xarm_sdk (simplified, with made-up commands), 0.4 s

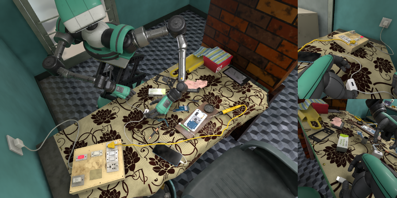R 256 278 35, -37 -5 -93, -13 99 0, 15, tips 18 26 106, 17 68 107, 7 44 75, -10 41 66, -22 39 60. L 336 467 83, 11 -73 -68, -99 -13 -2, 59, tips 15 -10 125, 24 -84 126, 7 -84 126, -10 -40 66, -21 -39 59. Camera 799 755 937, -50 -30 -81, -44 90 -7
right.set_servo_cartesian([255.7, 277.9, 34.6, -179.8, -22.1, -172.6])
right.set_gripper_position(130)
right.move_thumb(17.6, 26.0, 106.0)
right.move_index(17.5, 67.5, 107.2)
right.move_middle(6.6, 43.8, 74.7)
right.move_ring(-9.9, 40.7, 66.2)
right.move_little(-21.5, 39.0, 59.9)
left.set_servo_cartesian([336.1, 466.9, 82.6, -178.6, -47.5, -83.5])
left.set_gripper_position(526)
left.move_thumb(14.9, -9.7, 124.7)
left.move_index(24.2, -84.4, 125.8)
left.move_middle(6.6, -83.9, 125.6)
left.move_ring(-9.7, -40.4, 65.6)
left.move_little(-21.1, -39.0, 59.5)

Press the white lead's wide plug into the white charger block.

right.set_servo_cartesian([257.2, 277.8, 3.4, -179.7, -21.3, -173.1])
right.set_gripper_position(127)
right.move_thumb(17.7, 25.9, 106.0)
right.move_index(17.4, 66.9, 107.3)
right.move_middle(6.6, 43.9, 74.8)
right.move_ring(-9.9, 40.9, 66.2)
right.move_little(-21.0, 38.8, 59.3)
left.set_servo_cartesian([336.4, 450.7, 42.1, -179.6, -47.8, -82.5])
left.set_gripper_position(528)
left.move_thumb(14.9, -9.6, 124.7)
left.move_index(24.1, -84.0, 126.0)
left.move_middle(6.5, -84.1, 125.6)
left.move_ring(-9.7, -40.4, 65.7)
left.move_little(-20.9, -39.0, 59.5)
